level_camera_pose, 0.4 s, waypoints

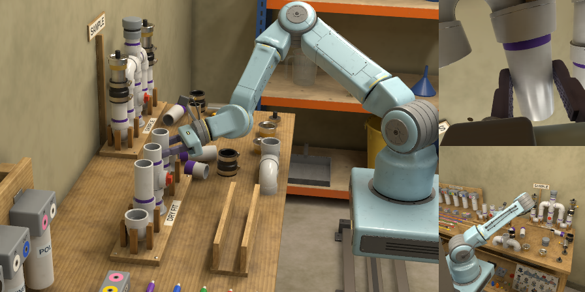R -122 764 1633, -93 24 -28, 29 0 -96, 41. Base. Camera 903, 1 42 91, 100 -3 0
R470691658407524472529500404041 B500500500

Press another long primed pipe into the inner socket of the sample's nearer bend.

R470691658407524472529500404067
